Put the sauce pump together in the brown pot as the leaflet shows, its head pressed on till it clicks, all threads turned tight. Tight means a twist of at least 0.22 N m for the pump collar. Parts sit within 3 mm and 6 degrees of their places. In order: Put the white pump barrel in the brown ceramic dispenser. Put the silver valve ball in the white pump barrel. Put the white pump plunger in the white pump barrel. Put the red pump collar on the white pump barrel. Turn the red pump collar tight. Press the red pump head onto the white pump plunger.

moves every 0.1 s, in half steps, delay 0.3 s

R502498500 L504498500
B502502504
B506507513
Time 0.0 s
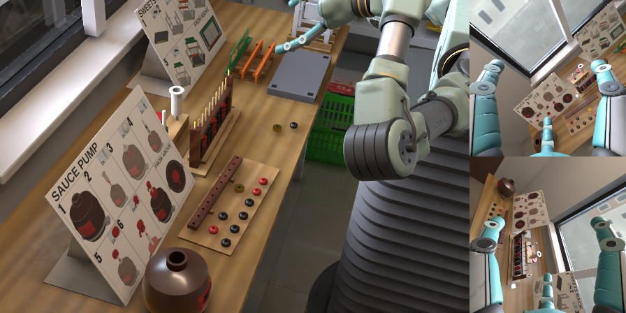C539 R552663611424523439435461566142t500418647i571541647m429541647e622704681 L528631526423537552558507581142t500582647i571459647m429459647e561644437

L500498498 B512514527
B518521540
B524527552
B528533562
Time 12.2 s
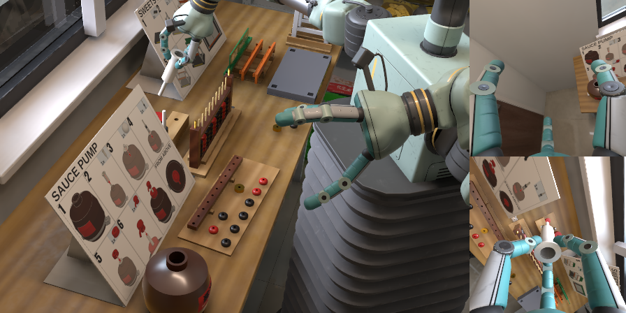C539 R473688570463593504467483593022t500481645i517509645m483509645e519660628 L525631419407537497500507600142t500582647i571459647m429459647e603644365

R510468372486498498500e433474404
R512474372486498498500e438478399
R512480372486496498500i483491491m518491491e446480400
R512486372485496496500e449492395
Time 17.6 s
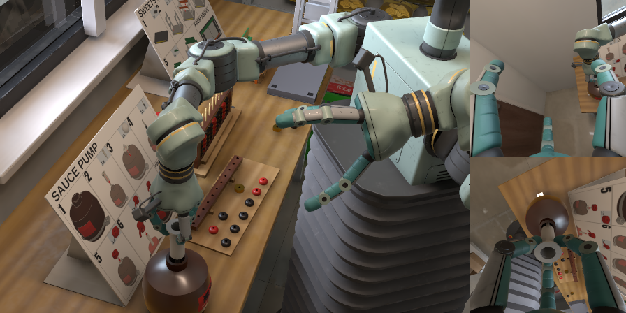C539 R481715456501600504464497593022t500481646i517510646m484510646e495663523 L525631419407537497500507600142t500582647i571459647m429459647e602645366

R503546504t500508496i486493493m514493492
R503528504t500503499i495498498m505497498
R500514502t500499500i501500500m499500500
R500506502t500498500i502501500m498501500
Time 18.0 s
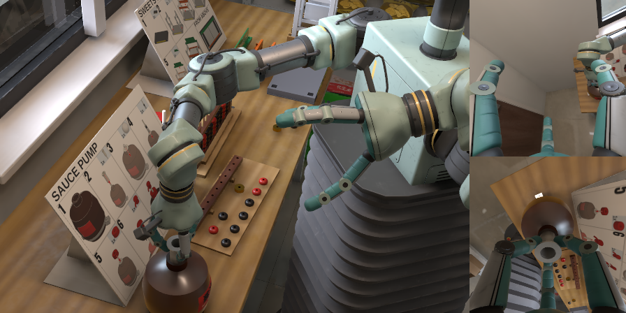C539 R481726456501600504463497593022t500481646i517510646m484510646e495670523 L525631419407537497500507600142t500582647i571459647m429459647e602645366

R502504502t500500499i501500500m501500500
R503506504t500499500i502501501m500501500
Rt500496500i504502501m497502500
Ri505503501m497503500
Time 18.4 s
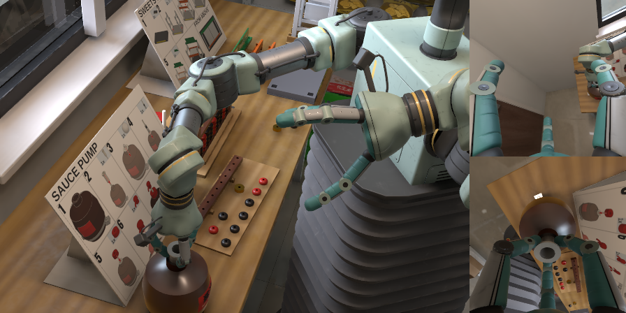C539 R481729456501600504464497593026t500479646i517511645m481511646e496673523 L525631419407537497500507600142t500582647i571459647m429459647e602645366

Ri506503501m496503500
Rm499501500
R503504504i507503503
Rt500501500i507504503
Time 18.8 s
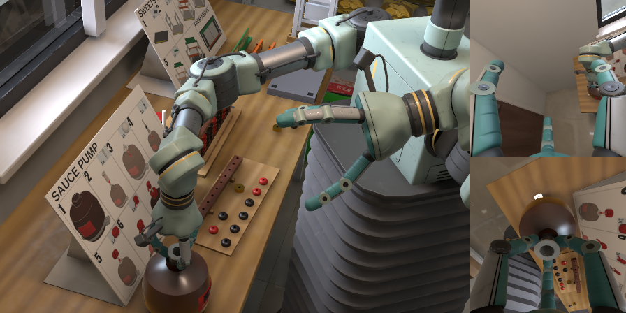C539 R481729456501600504464497593031t500475646i518511644m479513646e496673523 L525631419407537497500507600142t500582647i571459647m429459647e602645366

Rt500496500i513506503m496502500
R501502504t500494501i515508504m495502501
R501500504i517509504
R499490504498500498500i516509504m497501500
R500476502496500499500t500498500i501500500m498501500
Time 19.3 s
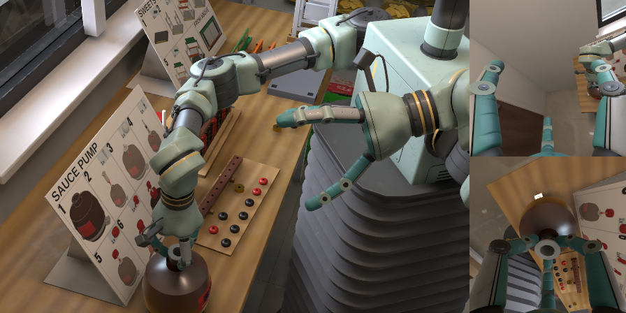C539 R482729456500600504464497593033t500474646i519512644m478514646e496673523 L525631419407537497500507600142t500582647i571459647m429459647e602645366

R503464504494500501500t500499500i495497499
R505464503494500503500i493496499
R503472504
hold
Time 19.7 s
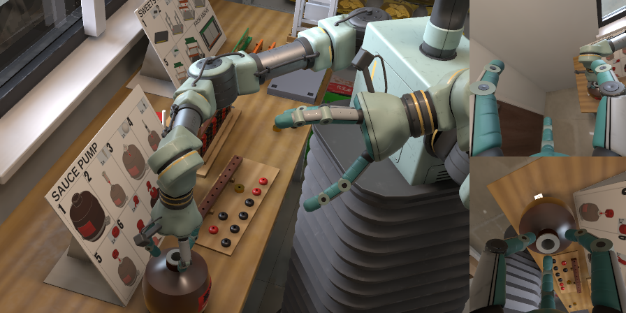C539 R481728456501600503463498593052t500469647i535520648m473516646e496673523 L524631418407537497500507600142t500582647i571459647m429459647e602645366

hold
hold
hold
hold
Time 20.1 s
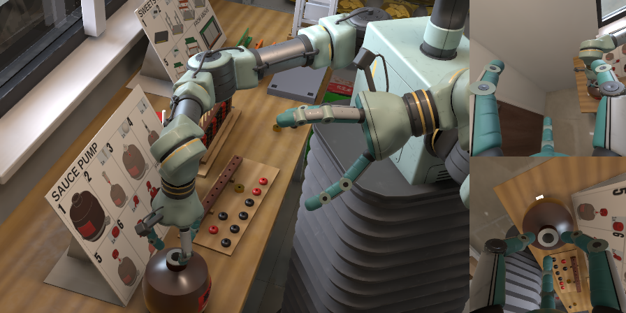C539 R481724456500600500463500593048t500468647i529516647m473516646e495670525 L525631419407537497500507600142t500582647i571459647m429459647e602645366

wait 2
R501482506498500500500t500509500i492496500m507496500
R497464509496500503500t500512500i489494500m510494500
R489440520493500507500t500506500i495497500m505497500
R482428534490500510500t500505498i493496497m507496497
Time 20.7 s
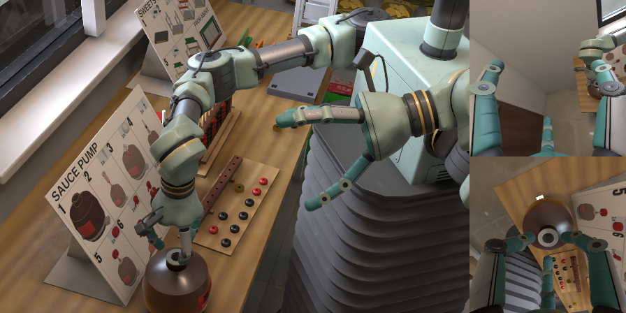C539 R481724456500600500463500593048t500468647i528516647m473516646e495670525 L525631419407537497500507600142t500582647i571459647m429459647e602645366

R467422553486502515500t500503500i497498500m503498500
R457424566483504519500t500505499i494497498m505497498
R445430579482506523500t500509497i489494496m510494496
R442438587482506525500t500500501i500500501m500500501
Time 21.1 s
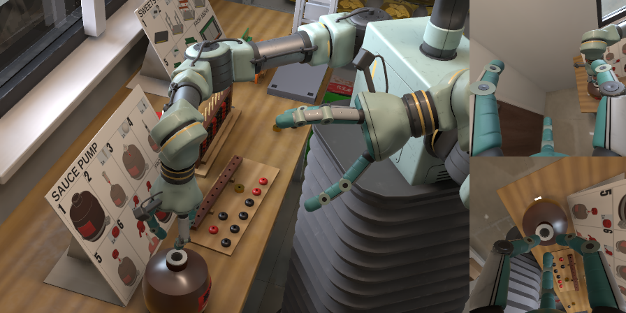C539 R480716458497600497463502593029t500478646i520512646m481511646e493666529 L525631418407537497500507600142t500582647i571459647m429459647e602645366

R440446596482508527500t500502499i497498499m503498499
R441452604485510529500t500495502i505503503m495503503
R447458615487512529500t500497501e501502620 Le498504498
R455462624490512524500e507502623
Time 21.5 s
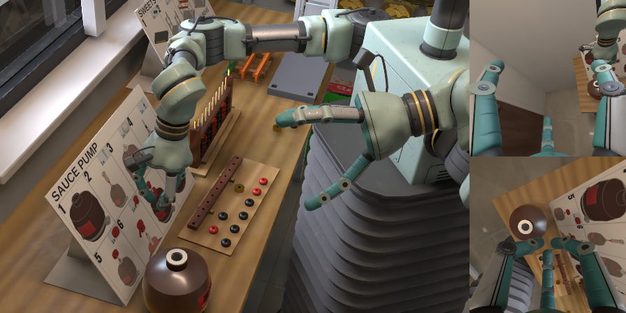C539 R470704470484598487466507594012t500485645i512507644m488507644e488661546 L525631419407537497500507600142t500582647i571459647m429459647e602645366

R462468634495514517500e515500619 Le502498500
R466472644502518512500e520492616
R472474653505520505500
R479478658507522503500
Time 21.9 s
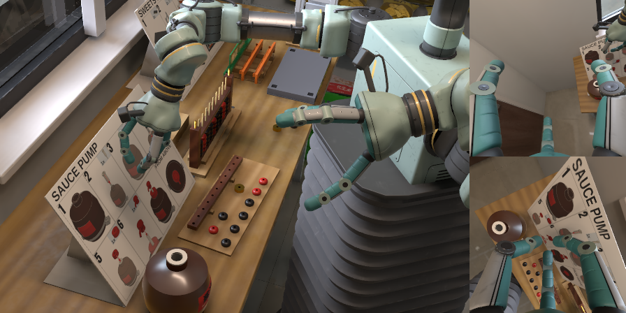C539 R460696488466592480470510595021t500481646i516510647m484509646e488660568 L525631419407537497500507600142t500582647i571459647m429459647e602645365

R485482661506522501500
R490484662506522501500
R492486662506522499500
R496490663506524499500
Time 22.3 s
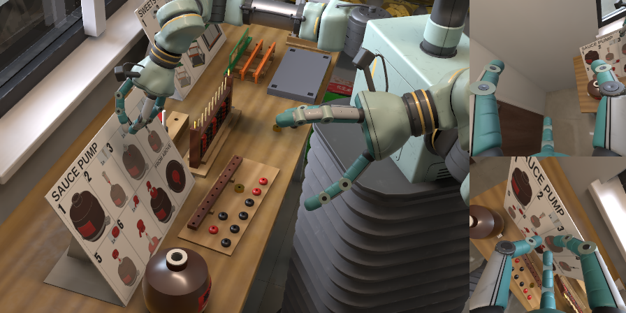C539 R454692514460590485480507598022t500481647i516510647m483510646e493658589 L525631419407537497500507600142t500582647i571459647m429459647e603644365

R498496663508524499500
R500502660508524499500
R501516658508522499500
R500532654506522499500
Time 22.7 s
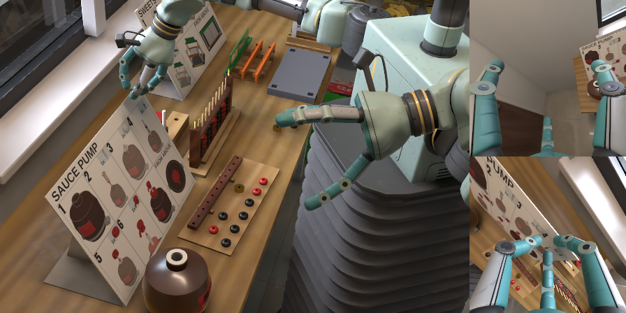C539 R452690542458591494494504600022t500481647i516510647m483510646e502656609 L525631419407537497500507600142t500582647i571459647m429459647e603644365

R501554648506520497500
R500572638505520493500
R499592622501518484500
R499604602498516476500
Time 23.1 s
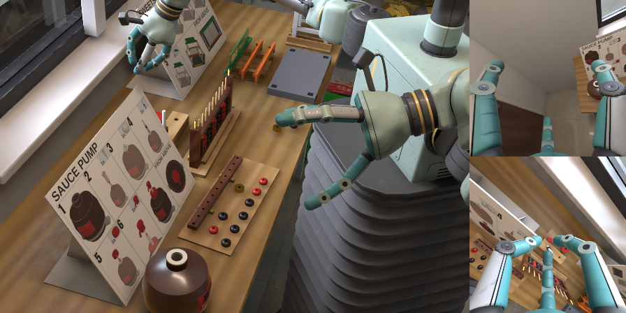C539 R452692570459591503507500600022t500481647i516510647m483510646e515656624 L525631419407537497500507600142t500582647i571459647m429459647e603644365

R500608579495512472500
R500606559493510473500
R499602543493508473500
R499598531491506473500
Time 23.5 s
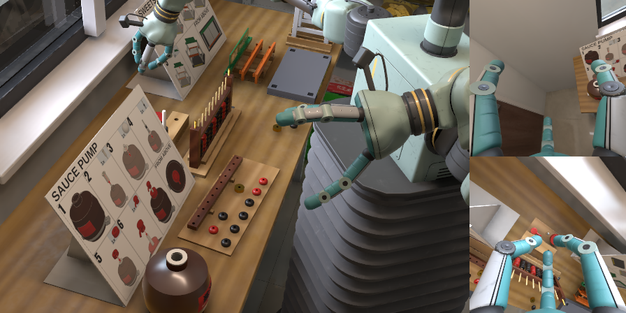C539 R452707593467594508518498598022t500481647i516510647m483510646e525661632 L525630419407537497500507600142t500582647i571459647m429459647e603644365

R500596522492504475500
R501596518492504477500
R502594512493502481500
R501588508495502485500
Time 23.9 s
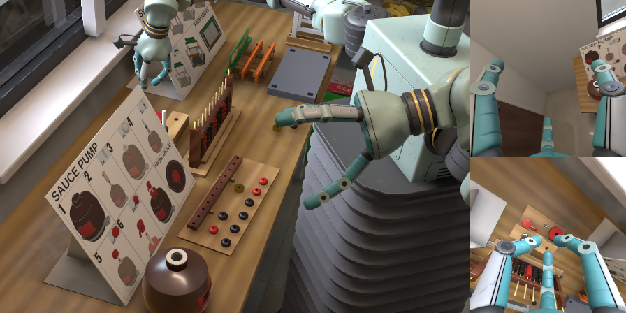C539 R451726601484599505523498597022t500481647i516510647m483510646e523665631 L525631419407537497500507600142t500582647i571459647m429459647e603644365

R501574504496500490500
R502560502497500494500
R502542500
R502528500
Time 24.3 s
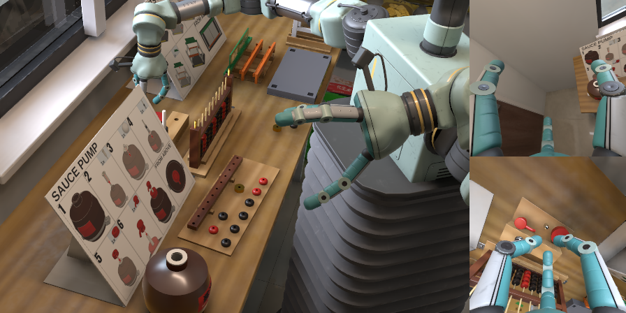C539 R452743604497600501525500597022t500481647i516510647m483510646e519672627 L525631419407537497500507600142t500582647i571459647m429459647e603644365

R502514500
hold
hold
hold
